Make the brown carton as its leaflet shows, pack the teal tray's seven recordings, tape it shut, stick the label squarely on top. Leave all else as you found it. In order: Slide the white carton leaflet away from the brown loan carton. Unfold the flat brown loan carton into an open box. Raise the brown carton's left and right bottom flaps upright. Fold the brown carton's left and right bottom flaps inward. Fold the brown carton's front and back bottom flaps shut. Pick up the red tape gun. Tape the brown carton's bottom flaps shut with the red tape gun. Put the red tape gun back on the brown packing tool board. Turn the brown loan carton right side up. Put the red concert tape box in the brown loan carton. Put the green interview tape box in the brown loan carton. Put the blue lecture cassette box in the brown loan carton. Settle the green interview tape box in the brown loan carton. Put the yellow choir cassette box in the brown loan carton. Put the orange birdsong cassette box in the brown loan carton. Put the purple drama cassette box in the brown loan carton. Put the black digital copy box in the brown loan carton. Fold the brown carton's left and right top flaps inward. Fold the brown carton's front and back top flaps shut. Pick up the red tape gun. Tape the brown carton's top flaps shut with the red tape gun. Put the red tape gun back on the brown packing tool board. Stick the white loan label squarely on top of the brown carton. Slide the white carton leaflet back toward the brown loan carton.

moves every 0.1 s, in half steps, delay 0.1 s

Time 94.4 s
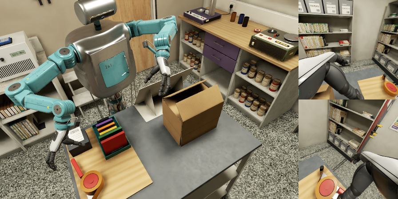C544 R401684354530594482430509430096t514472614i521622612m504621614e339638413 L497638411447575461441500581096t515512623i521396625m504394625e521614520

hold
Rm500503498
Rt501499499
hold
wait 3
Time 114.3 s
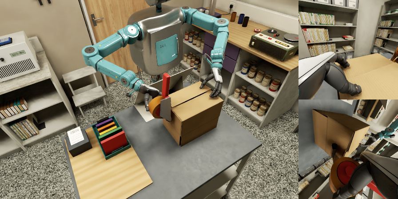C544 R500673414531530410591518538096t516490623i522610620m505609625e407637488 L572684451441574468455503589071t519494625i521409626m507406624e611639557

R529496514499502498500 Lm497502501
R522498512
R518498511
R515494508501498498500
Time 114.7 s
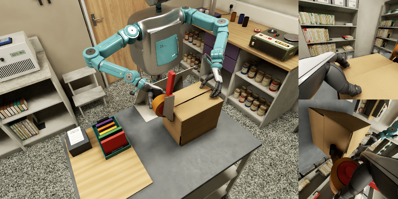C544 R504673416529528409592520535096t511490623i524609621m506609626e409639487 L572684451441574468455503589072t519495624i521409626m507406624e611639557

R515486508499498498500 Li500499500
R515472508498498501500t505529502m497472501
R517460509498496501500
R519454509499496502500t506529502
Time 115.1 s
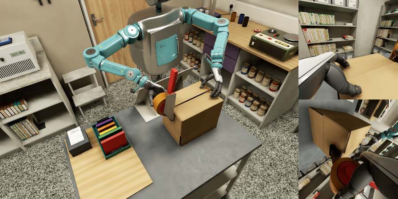C544 R506670417528527408591524534096t512490623i524609621m506609626e409639486 L572684451441574468455503589073t519495624i521408626m507406624e611639557

R520454511497498505500
R510460505495498506500t506529502i496480504 Lt497503500
R497468497495498506500
R497462497495498506500t505529502
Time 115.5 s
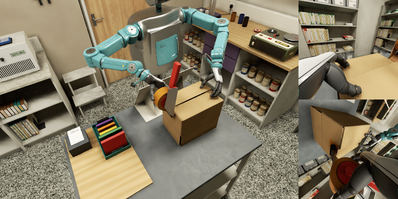C544 R507662418526526407589531533096t515490623i524609621m506609626e410638485 L572683451441574468455503589073t518495624i521408626m507406624e611639557

R509452503494498508500
R527456515494498508500
R537472520496498507500t495528502m500473501
R537498520496500507500
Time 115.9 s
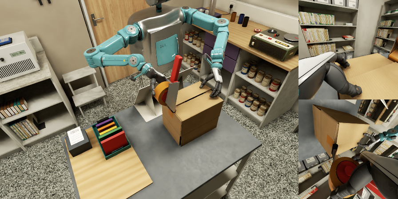C544 R510653419525523406586539533096t523491623i521610620m503608626e412638484 L572684451441574468455503589074t519496624i521408626m507406624e611639557

R530520516496500507500t493529502i500478505
R524526511496500507500t492529502m501473501
R522518510496500507500e519504488 Lm498502501
R529512514497500509500t494529502i501479505 Lt499501500
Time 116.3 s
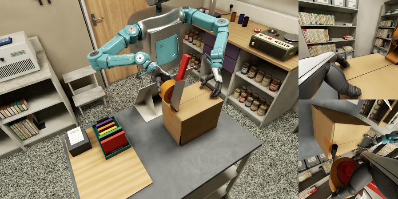C544 R515655423524521405584545531096t518490623i520610620m503608626e417640480 L572684451441574468455503589076t516498624i521408626m507405624e611639557

R537512520497500509500 Lm497503502
R545512524497500509500 Lm497504502
R547510523497500509500 Lm496504502
R547510523497500509500 Lm495505502
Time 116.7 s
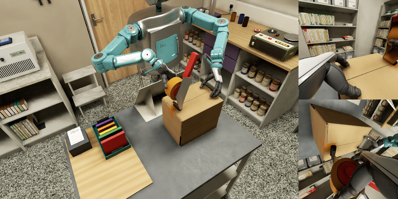C544 R523655427523519405581551530096t512490623i522609621m504609626e424642476 L572684451441574468455503589077t515499624i521408626m508405625e611639557

R547510523497500509500 Lm495506502
R547510525498500509500 Lm495506502
R547510523498500509500t503529502 Lm494506501
R532510515 Lm494506501
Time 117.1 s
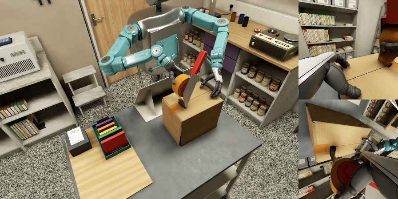C544 R532655432522517404577557528096t511490623i522608621m504609626e435645471 L572684451441574467455504589076t515499624i521408626m507406625e611639557

R514508506501500502500t504529502i498480504 Lm494506501
Lm494507501
Rt505529502 Lm493507501
hold
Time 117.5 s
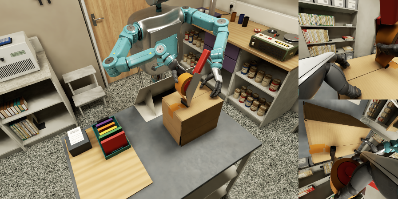C544 R535655434521516404577559527096t513490623i522608621m504609626e440646470 L572683451441574467455504589076t515499624i521408626m505407625e611638557

hold
R499502496504500501500
R494492495508500500500 Lm494507500
R488492493515502500500
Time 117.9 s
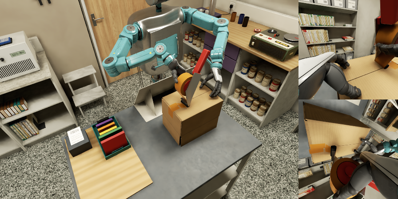C544 R535655434521517404576559527096t515490623i522609620m503609626e440645470 L571683451441574467456504590076t515499624i521408626m504408625e611638557

R476496490520506498500
R481506493516506499500 Lm495505501
R491516497508502500500 Lm495504501
R512520505502500501500t497528502i498479505
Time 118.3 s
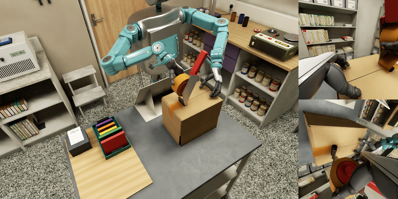C544 R531655433519528406578555531096t519491623i521609620m503609626e437643470 L571683451441574467456504590075t515499624i521408626m504409625e611638557

R534518515500500506500 Lm495504501
R549516523498500509500t498529502m503473501
R554516526498500509500
R537514518 Lm495503501
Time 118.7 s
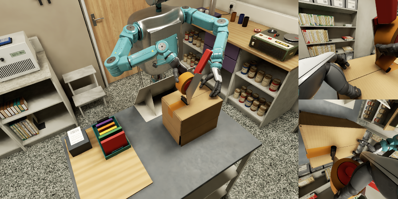C544 R537655436518527405576558530096t512490623i521609621m503609626e443644468 L571683451441574467456504590075t515499624i521408626m504409625e611638557

R519514509
Lm496502501
Rt506529502m501473501
hold
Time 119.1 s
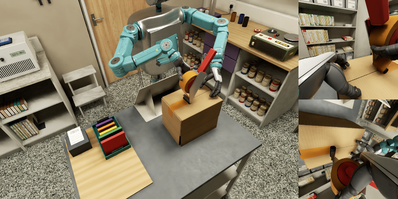C544 R541655438517526405575559530096t510490623i521608621m504609626e449645467 L571683451441574467456504590075t515499624i521408626m504409625e611638557

L501514510506500500500t500504500i500496499m495497501
Rt506529502 L498486528501502498500m495496501
L499464552493506492500m495497501
L500464582479510485500m498499500
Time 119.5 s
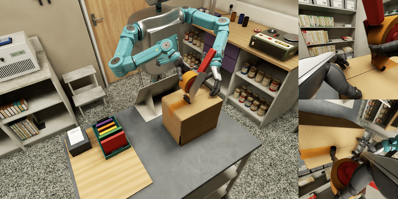C544 R541655438517526405575559530096t512490623i521608621m503608626e449645467 L571681455442575467457506590082t515502624i521405625m500405626e613638559

Rt507530502i498480504 L500482604468516478500m504499499
R501514502 L501494613461518474500
L503496612458518473500m504500499
L502498610458518473500
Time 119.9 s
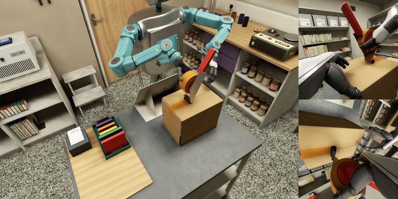C544 R541655438517526405575559530096t514490623i520608621m502608626e449645467 L571678476451574455470534589084t515503624i521404625m503404625e625644577

L500502598458520471500m501500500
L498514563456520472500
L494526523453520470500
L490538488453520470500
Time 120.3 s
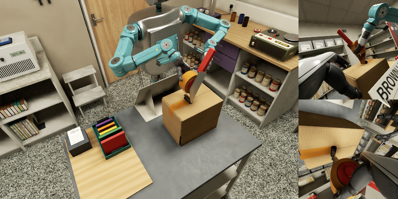C544 R541655438517526405575559530096t515490623i520608621m502608626e449645467 L571679492458567439491564577084t515503624i521404625m504404625e629658599

L487544471453520470500
L488546462455520470500
L487550458458518471500
L482554449466514477500
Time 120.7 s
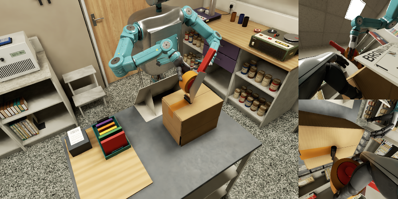C544 R541655438517526405575559530096t515490623i520608621m502608626e449645467 L569686486461554425517584551084t515503624i521404625m504404625e617680601

Rt503530502 L477558446474508485500
L485552465487504491500
R508516506501500502500 L494544487
R532516522500500506500 L499526498
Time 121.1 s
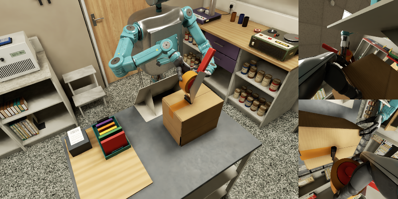C544 R541655438517526405575559530096t515489623i520608621m502608626e449645467 L565697478461545420529589536085t515503624i521403625m504404625e600693594

R555516536498500509500 Li500502501
R567518540498500509500e582498496 Lt501499500i501505501
R567518542497500509500 Li501506502m500504501
R565518543497500511500 Li501507502m500505501
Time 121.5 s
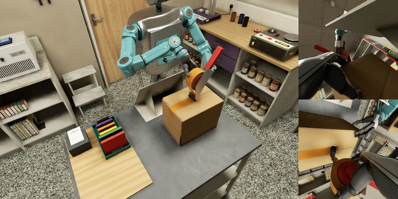C544 R551655445515524404572564527096t512490623i521608621m502608626e461644466 L565698478461544419528589535088t515503624i521399624m504400625e599695594

R567518540497500511500 Li501508502m500506500
R568520540497500511500 Li501509502m501507500
R568520538495500512500i496481504m503473501 Li501509502
R568520540495500512500 Lt500498501i501510502m501507501
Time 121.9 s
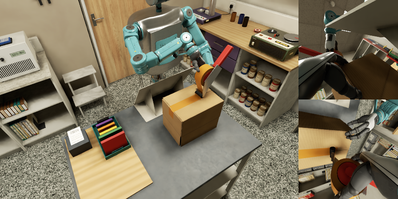C544 R564656453512520403565572523096t510490623i522608621m503609626e479643468 L565698478461544419528589535087t515503624i521400625m504401625e598695594

R568518540497500509500t510530503m502473501 Li501510502m500507501
R568516540497498509500 Li501511502m500508501
R560516534498498509500 Li501507501m500503500
R537514520t511530503m501473501 Lt500493501i500507501
